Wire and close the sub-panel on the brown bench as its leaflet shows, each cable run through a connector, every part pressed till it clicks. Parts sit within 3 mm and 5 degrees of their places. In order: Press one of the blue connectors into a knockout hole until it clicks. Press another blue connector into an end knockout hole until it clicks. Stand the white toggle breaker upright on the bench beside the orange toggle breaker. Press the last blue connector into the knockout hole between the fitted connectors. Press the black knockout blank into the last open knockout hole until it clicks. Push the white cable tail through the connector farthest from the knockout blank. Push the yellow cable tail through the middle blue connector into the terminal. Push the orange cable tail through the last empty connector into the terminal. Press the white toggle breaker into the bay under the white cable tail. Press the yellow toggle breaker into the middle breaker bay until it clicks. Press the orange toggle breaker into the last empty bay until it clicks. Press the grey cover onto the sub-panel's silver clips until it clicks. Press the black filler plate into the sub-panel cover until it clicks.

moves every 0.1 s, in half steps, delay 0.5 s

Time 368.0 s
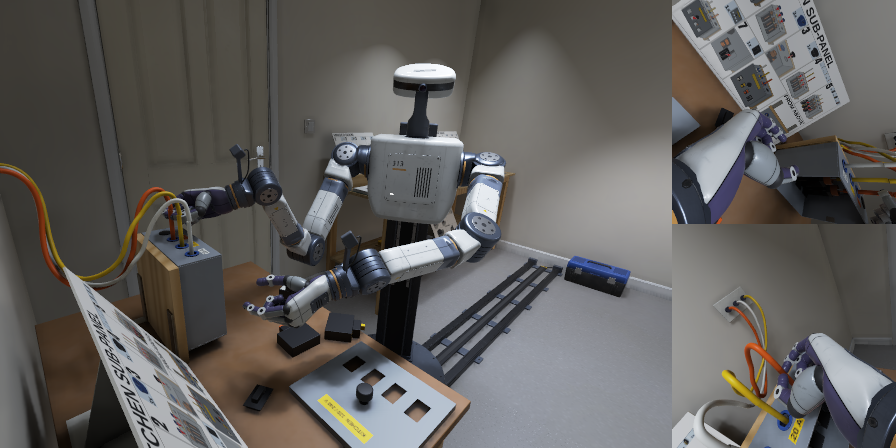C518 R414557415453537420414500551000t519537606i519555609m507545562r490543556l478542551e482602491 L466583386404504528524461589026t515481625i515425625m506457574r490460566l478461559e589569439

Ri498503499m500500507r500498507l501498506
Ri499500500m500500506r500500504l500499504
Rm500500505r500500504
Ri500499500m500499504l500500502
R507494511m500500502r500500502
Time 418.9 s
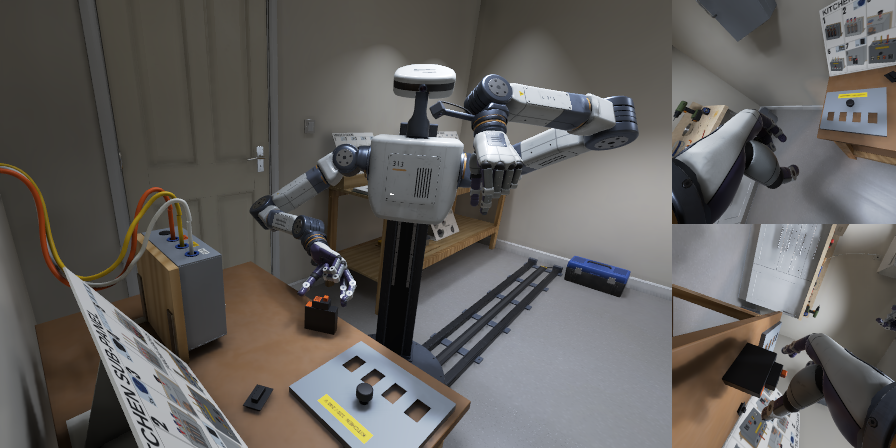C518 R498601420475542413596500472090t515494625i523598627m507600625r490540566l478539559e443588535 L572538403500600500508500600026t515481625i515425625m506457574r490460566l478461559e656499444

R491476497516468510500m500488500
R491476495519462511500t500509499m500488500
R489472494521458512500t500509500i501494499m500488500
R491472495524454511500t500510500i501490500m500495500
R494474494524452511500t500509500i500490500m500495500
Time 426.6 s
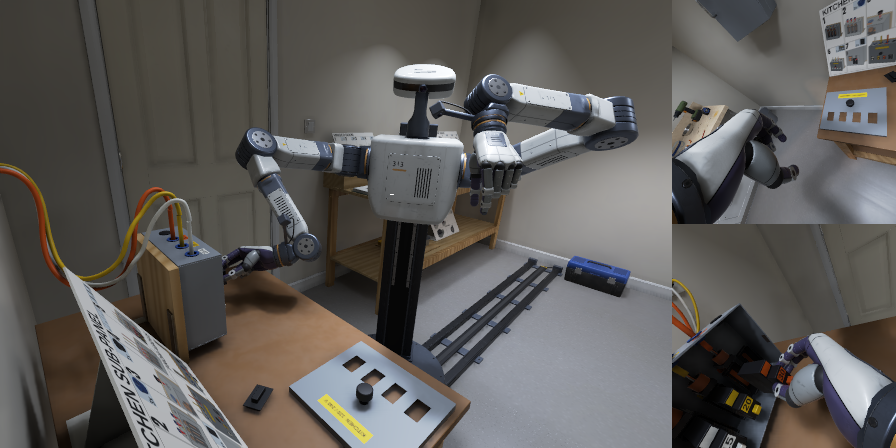C518 R433598434433536435431500572018t514529624i523563626m505563625r490542556l478542551e446528488 L572538403500600500508500600026t515481625i515425625m506457574r490460566l478461559e656499444

R486508486e498512499
R487504489e494514504
R492500493e490516509
R495500496e493508508
hold
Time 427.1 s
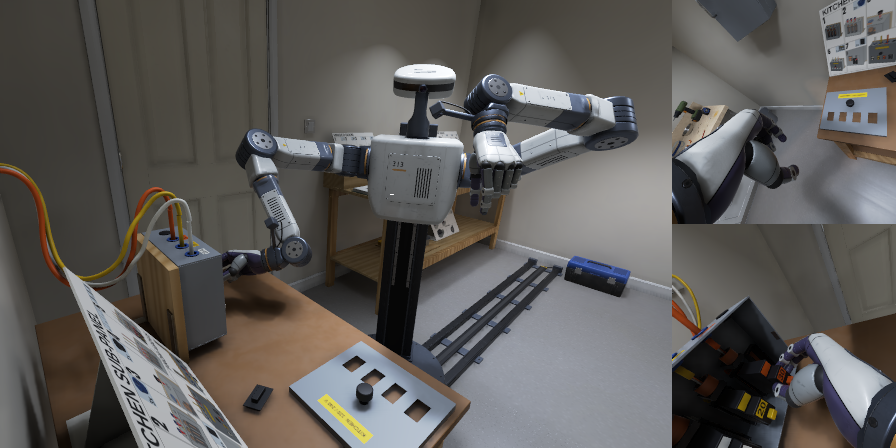C518 R427599428432536436432501573018t514529624i523563626m505563625r490542556l478542551e446529487 L572538403500600500508500600026t515481625i515425625m506457574r490460566l478461559e656499444

hold
hold
R497500497
R494500494
R489500488497500503500
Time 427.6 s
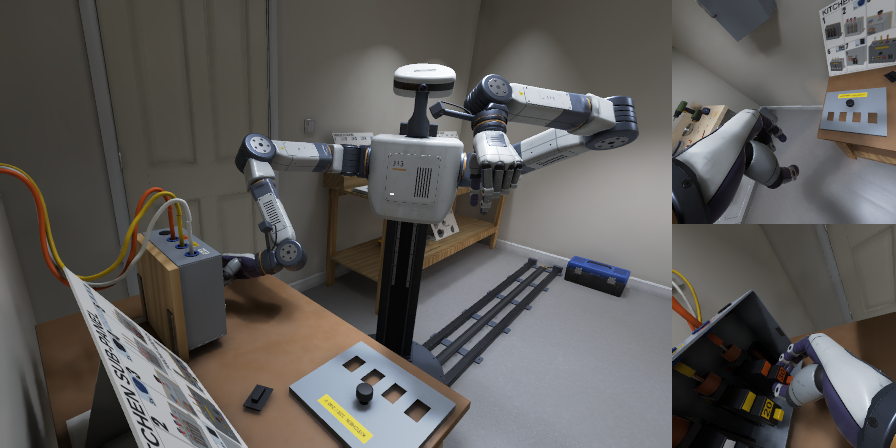C518 R425600426432536436432501573018t514529624i523563625m505563625r490542556l478542551e445531488 L572538403500600500508500600026t515481625i515425625m506457574r490460566l478461559e656499444

R488500487
R486500485497500503500
R484502484
R484502484
Rt505524492r500501500
hold
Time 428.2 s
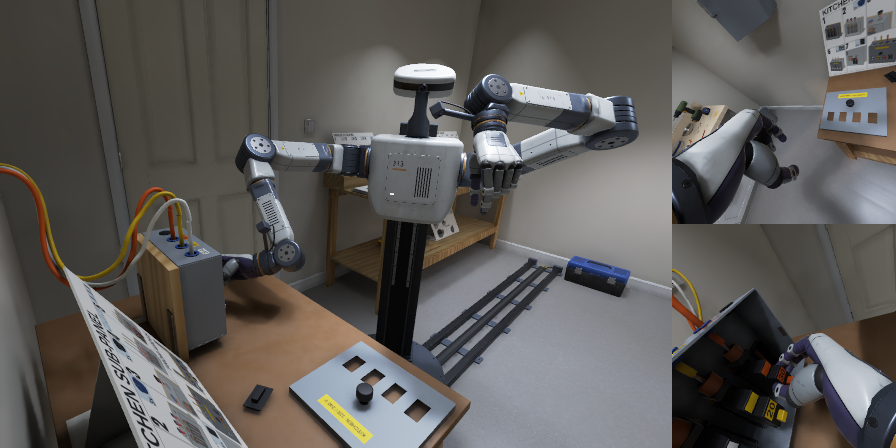C518 R424600425432536436432501573018t513529624i523563625m505563625r490542556l478542551e445532488 L572538403500600500508500600026t515481625i515425625m506457574r490460566l478461559e656499444

hold
R496500492t502512497i500494498m500494498
R504500499t499500500i500499500m500499500r500499500
R504500501t500498500i500502500m500502500
R506498502t500496500i499504500m500503500
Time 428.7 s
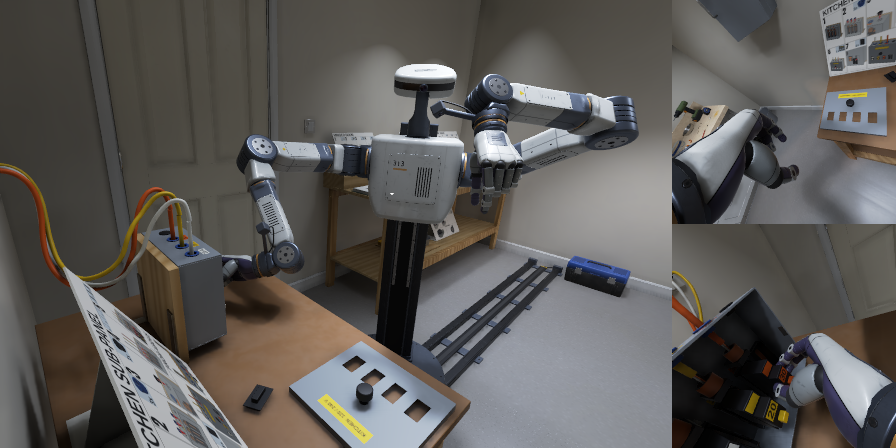C518 R423600424431534436432501573018t512530624i522563625m505563625r490543556l478542551e445532487 L572538403500600500508500600026t515481625i515425625m506457574r490460566l478461559e656499444

R515498512t500494500i500506500m500506500r500499502l500499501
R527498525t501495500i501506500m501506500r500497503l501497503
R539492539t502497500i501503500m501503500r500499506l500499504
R544486543t502500500m501500500l500499503
R532488530r500500503l500501504
Rr500500502l501499504
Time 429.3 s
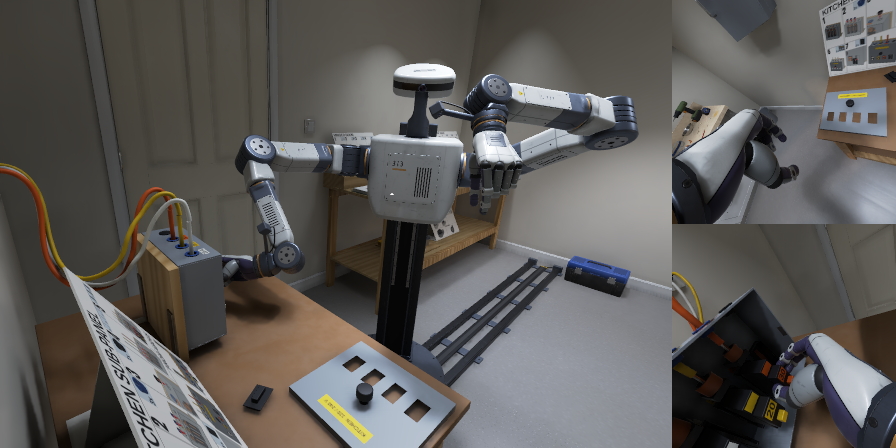C518 R424600425431534436432501573025t513527624i522567626m505567625r490542556l478542551e445532487 L572538403500600500508500600026t515481625i515425625m506457574r490460566l478461559e656499444

R502500501r500500502l501499504
Rr500500502
Rr500500502
R502490505503496499500
R511472512510488497500
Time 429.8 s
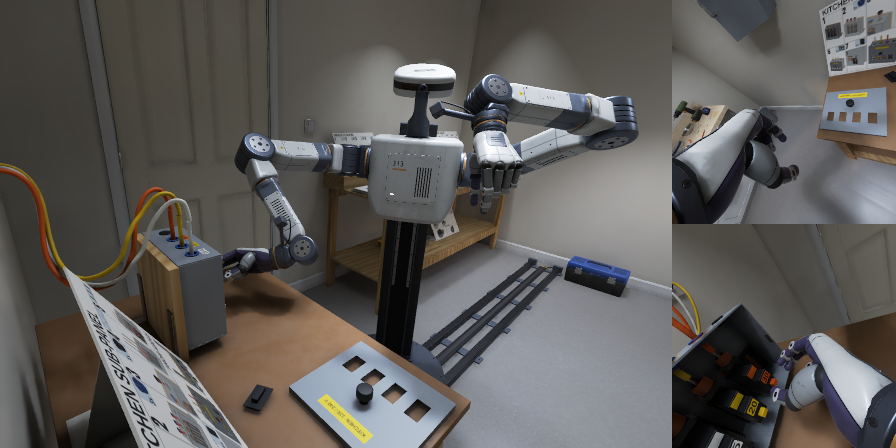C518 R433598433431534436432501573032t515523624i523571626m506570625r490540563l478540556e444531489 L572538403500600500508500600026t515481625i515425625m506457574r490460566l478461559e656499444

R519448524519478494500
R528430533525468490500
R533418539530464487500
R535416540533462486500e460454613
R533416537532464488500e457492623
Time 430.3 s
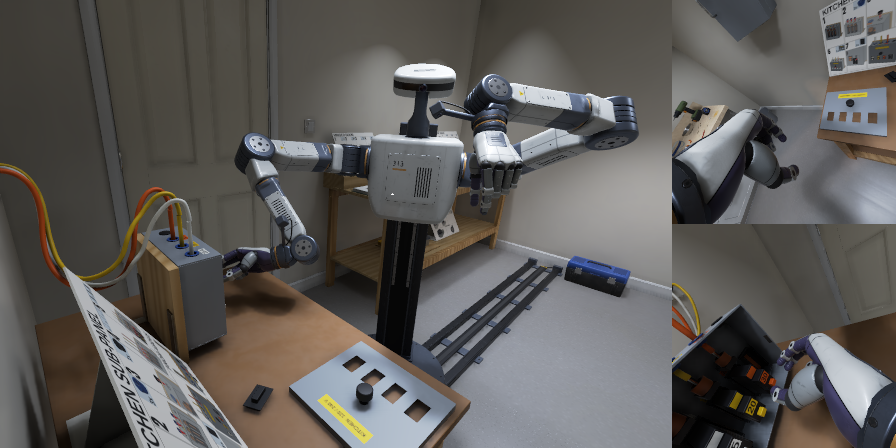C518 R433598433432534435431501573032t515523624i523571626m506570625r490540565l479539560e444531490 L572538403500600500508500600026t515481625i515425625m506457574r490460566l478461559e656499444

R532416535530464487500e457520627
R532414535532462488500e469520618
R532416535532462488500e484508598
R535416534532462488500
R535416534532462488500
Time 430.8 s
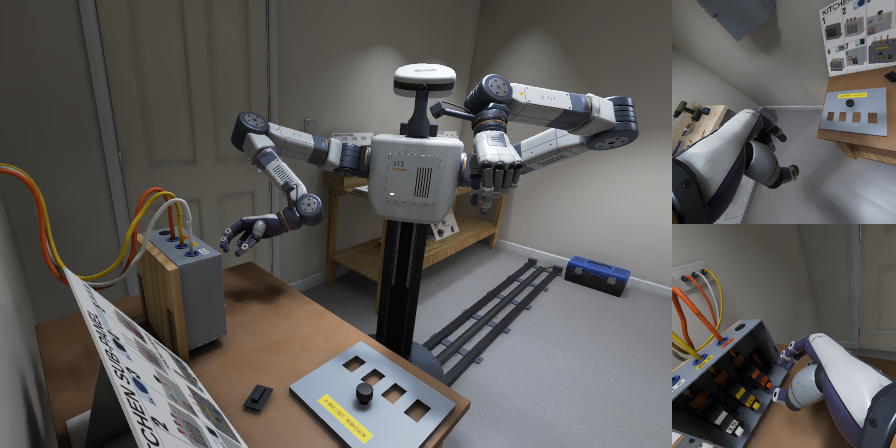C518 R442579442457557430413494548032t515523624i523571626m506570625r490540565l479539560e434517515 L572538403500600500508500600026t515481625i515425625m506457574r490460566l478461559e656499444

R530428530527466489500
R522444523520472490500
R512466513515482495500
R505484504
hold
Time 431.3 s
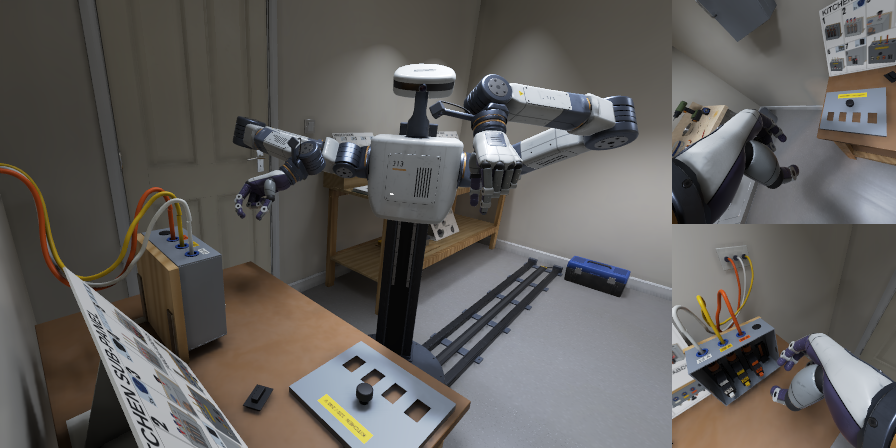C518 R452558451487579440401495516032t515523624i523571626m506570625r490540565l479539560e430520539 L572538403500600500508500600026t515481625i515425625m506457574r490460566l478461559e656499444

hold
R500502500
B500500499
B500500493
R500500500 B500500481
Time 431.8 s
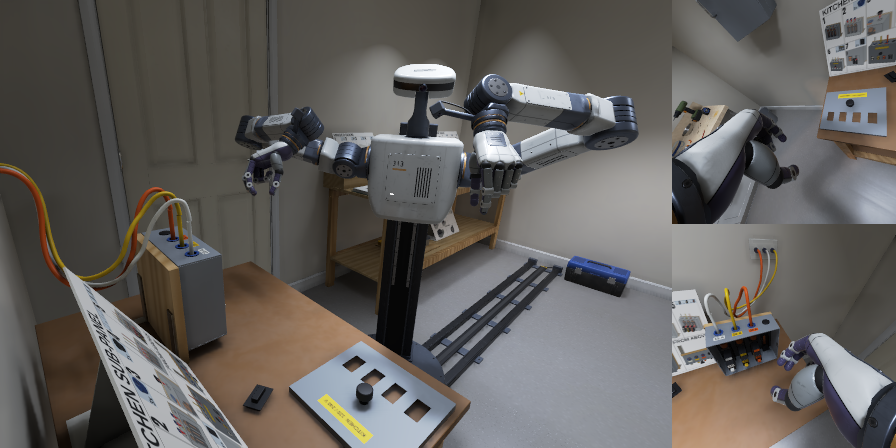C518 R456548456501587450400500498032t515523624i523571626m506570625r490540565l479539560e430520543 L572538403500600500508500600026t515481625i515425625m506457574r490460566l478461559e656499444

B500500467
B500500453
B500500441
B500500433
B500500427
